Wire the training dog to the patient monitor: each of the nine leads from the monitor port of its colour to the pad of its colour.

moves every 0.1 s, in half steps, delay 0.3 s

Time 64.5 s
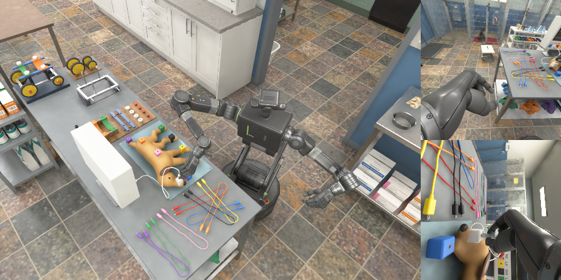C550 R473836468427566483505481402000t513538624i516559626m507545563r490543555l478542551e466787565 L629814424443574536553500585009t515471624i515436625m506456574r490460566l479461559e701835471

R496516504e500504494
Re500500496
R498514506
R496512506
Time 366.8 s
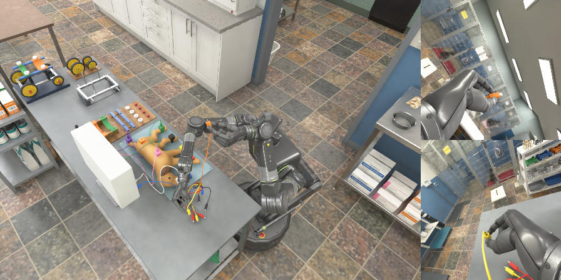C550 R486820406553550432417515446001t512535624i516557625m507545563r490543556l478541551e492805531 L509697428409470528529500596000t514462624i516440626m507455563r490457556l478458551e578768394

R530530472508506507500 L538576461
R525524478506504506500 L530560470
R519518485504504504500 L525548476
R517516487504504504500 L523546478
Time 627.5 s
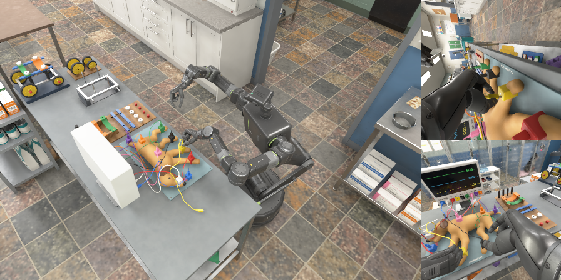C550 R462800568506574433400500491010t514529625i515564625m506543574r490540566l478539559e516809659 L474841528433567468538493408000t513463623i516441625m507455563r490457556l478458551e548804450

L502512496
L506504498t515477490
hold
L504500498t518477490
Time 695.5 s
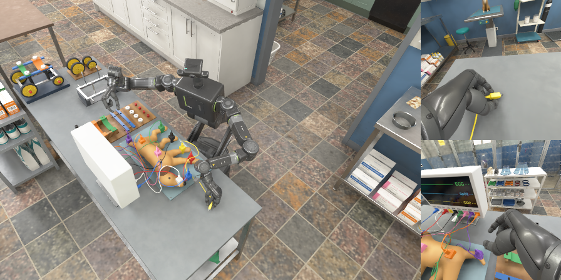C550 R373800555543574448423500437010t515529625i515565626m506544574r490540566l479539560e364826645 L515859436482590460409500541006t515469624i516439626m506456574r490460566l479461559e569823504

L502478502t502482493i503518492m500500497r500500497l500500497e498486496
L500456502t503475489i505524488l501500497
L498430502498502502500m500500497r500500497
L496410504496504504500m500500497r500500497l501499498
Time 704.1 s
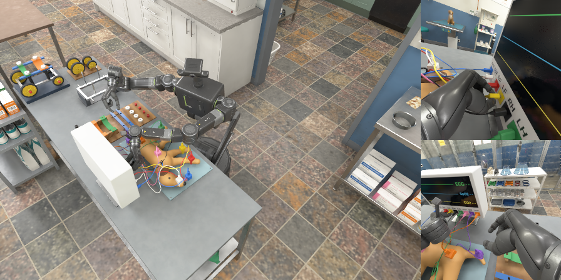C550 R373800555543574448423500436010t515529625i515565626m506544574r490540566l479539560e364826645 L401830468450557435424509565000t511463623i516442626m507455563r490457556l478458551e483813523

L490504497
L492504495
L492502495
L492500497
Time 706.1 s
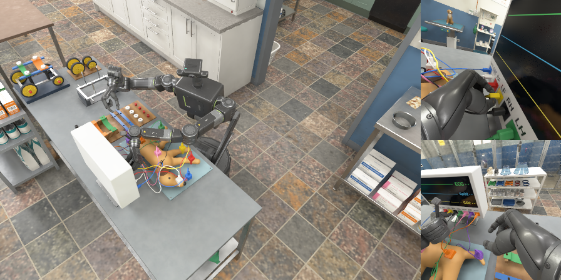C550 R373800555543574448423500437010t515529625i515565626m506544574r490540566l479539560e364826645 L401830468450557435425509565000t512463623i518442626m507455563r490457556l478458551e484813522

L577416547504520496500t501505500i499494499m500501503r500502502l500501502e581442449
L583426541504524494500t502506501m500502504r500503504e587448452
L589432536506524494500m500501507r500502507l501502505e593460456
L596440532506524494500t502502501l500501504e600472459
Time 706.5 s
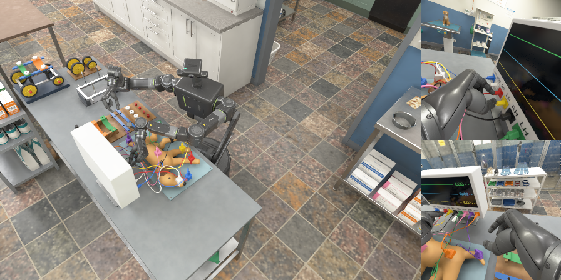C550 R373800555543574448423500436010t515529625i515565626m506544574r490540566l479539560e364826645 L408819474447558438429508569002t512464623i516441626m507455563r490457556l478458551e492806515

L602446527506524496500r500500504l500500503e606482463
L608454523504526496500i500501500m500500502l500500502e612488469
L611462519504526496500m499500502r500500502e617498474
L613468517504524494500m499500502r500500502e623500482
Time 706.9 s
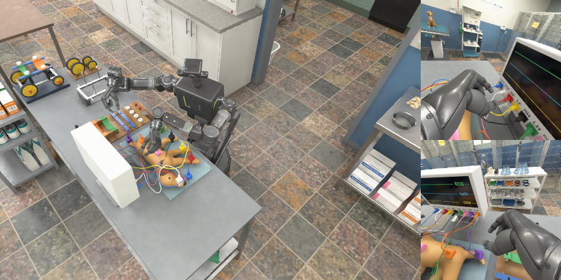C550 R373800555543574448423500436010t515529625i515565626m506544574r490540566l479539560e364826645 L427805483439562451443509582010t514470624i515435625m507456570r490460563l478460556e511797506

L615472515506524494500m500500502l501500501e624502492
L615472513506524494500m500500502
L615472513504524496500m500500502
L615474513504526496500l500501501
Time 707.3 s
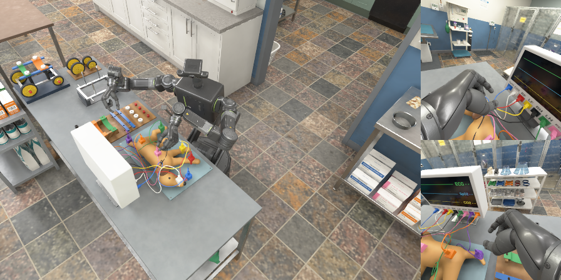C550 R373800555543574448423500436010t515529625i515565626m506544574r490540566l479539560e364826645 L445799487434564462456508590009t515470625i515436625m506457572r490460565l478460558e535796501

L613474513504526494500
L613474513506524494500
L613472513506524496500
L615472513504524496500e616516561
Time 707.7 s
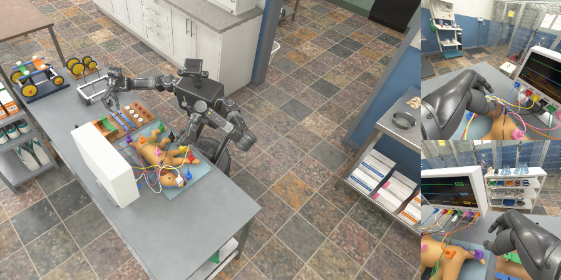C550 R373800555543574448423500436010t515529625i515565626m506544574r490540566l479539560e364826645 L471793491430568477475507597009t515470625i515436625m506457574r490460566l479461559e560799502

L613472513504526496500e604522563
L611472515504526496500
L611474513506526494500
L609474513504524494500
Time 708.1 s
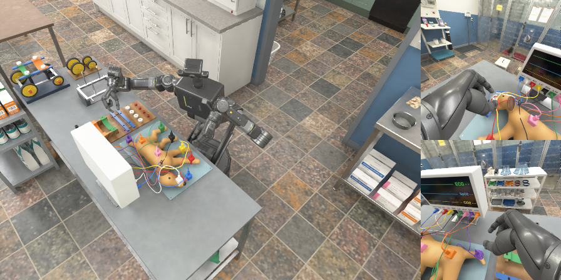C550 R373800555543574448423500436010t515529625i515565626m506544574r490540566l479539560e364826645 L493788494430571491492505600009t515470625i515436625m506457574r490460566l478461559e584803512

L605474513504524496500
L585480513504520496500
L561484510502514496500
L536490506502508498500
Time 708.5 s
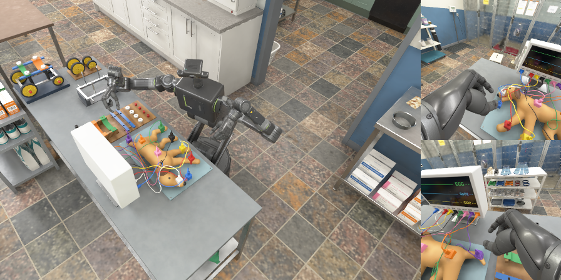C550 R373800555543574448423500436010t515529625i515565626m506544574r490540566l479539560e364826645 L515783497432573505509502600009t515470625i515436625m506457574r490460566l478461559e601807525

L520494503500504498500
L510498501
hold
hold
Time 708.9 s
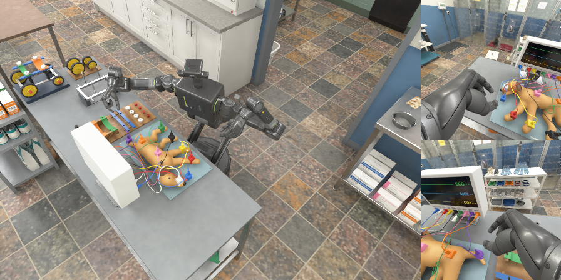C550 R373800555543574448423500436010t515529625i515565626m506544574r490540566l479539560e364826645 L526780498434574512518500598009t515470625i515436625m506457574r490460566l478461559e607809532

hold
hold
hold
L496498502
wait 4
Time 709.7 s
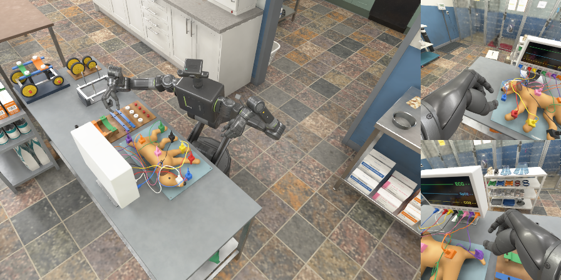C550 R373800555543574448423500436010t515529625i515565626m506544574r490540566l479539560e364826645 L527780498434574512518500598009t515470625i515436625m506457574r490460566l478461559e607809532

hold
hold
hold
hold
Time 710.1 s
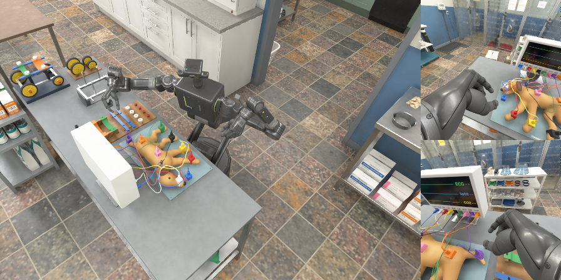C550 R373800555543574448423500437010t515529625i515565626m506544574r490540566l479539560e364826645 L527780498434574512518500598009t515470625i515436625m506457574r490460566l478461559e607809532

hold
hold
hold
hold
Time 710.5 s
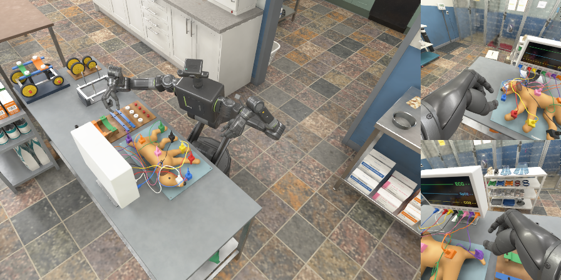C550 R373800555543574448423500437010t515529625i515565626m506544574r490540566l479539560e364826645 L527780498434574512518500598009t515470625i515436625m506457574r490460566l478461559e607809532

done
